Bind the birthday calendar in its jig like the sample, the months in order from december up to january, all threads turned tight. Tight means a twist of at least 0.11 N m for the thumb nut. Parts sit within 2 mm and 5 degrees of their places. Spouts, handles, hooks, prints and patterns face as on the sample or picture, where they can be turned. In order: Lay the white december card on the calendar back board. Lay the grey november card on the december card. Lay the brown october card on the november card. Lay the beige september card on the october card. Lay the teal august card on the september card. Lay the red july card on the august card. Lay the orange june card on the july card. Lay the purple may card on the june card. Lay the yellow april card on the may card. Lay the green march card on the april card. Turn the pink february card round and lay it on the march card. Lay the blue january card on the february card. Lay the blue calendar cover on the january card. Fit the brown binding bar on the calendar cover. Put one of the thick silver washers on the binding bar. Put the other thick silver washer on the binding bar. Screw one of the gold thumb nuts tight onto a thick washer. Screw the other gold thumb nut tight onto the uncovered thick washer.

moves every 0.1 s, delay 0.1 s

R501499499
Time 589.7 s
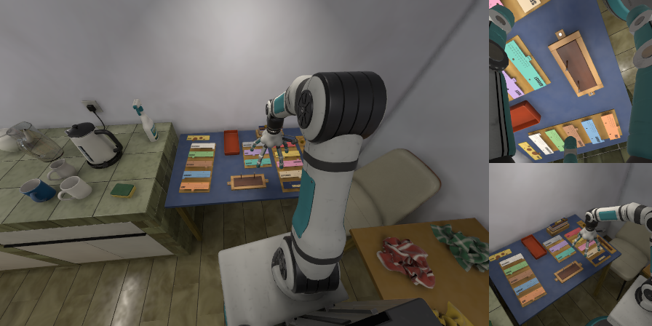C550 R533654394500600500403500474158t500410647i585472647m553573647r447573647l415472647e539536308

B503500500
B509499500
B518499500
B528499500
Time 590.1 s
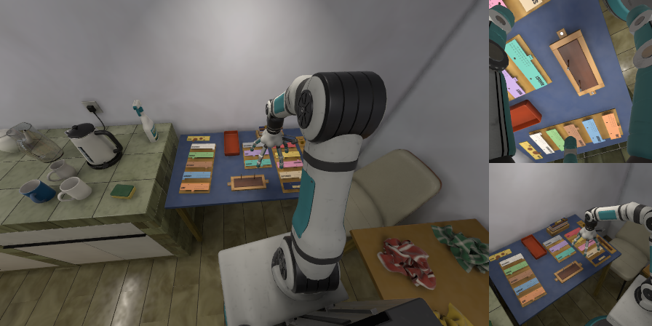C550 R533654394500600500403500474158t500410647i585472647m553573647r447573647l415472647e539536309

B536498500
B541497500
B545497500
B547498500
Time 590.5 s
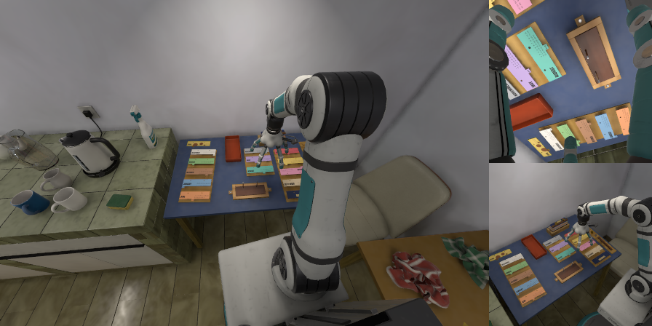C550 R533654394500600500403500474158t500410647i585472647m553573647r447573647l415472647e540536306

B547498500
B546497500
B543497500
B537498500
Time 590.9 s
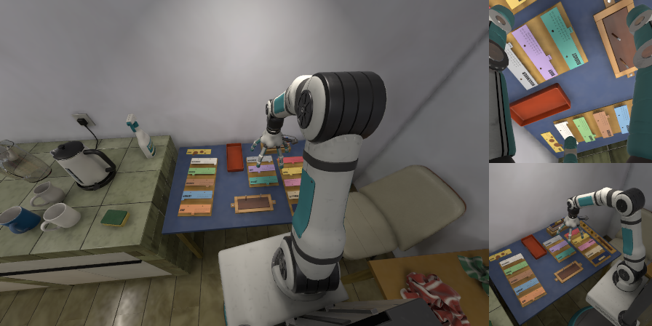C550 R533654393500600500403500474158t500410647i585472647m553573647r447573647l415472647e540536306

B530499500
B522499500
B513499500
hold
